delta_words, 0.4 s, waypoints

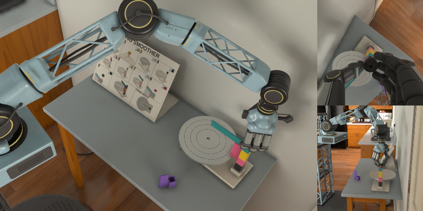R 395 987 705, 0 100 0, -13 0 -99, 31, tips 0 -27 175, 30 18 175, 0 28 178, -30 18 175. Base. Camera 2026, 4 76 65, 100 -6 0

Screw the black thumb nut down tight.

R left 1 near 2 cw 40 close 15t500513496i500499500m500485496r500499500 B500500500
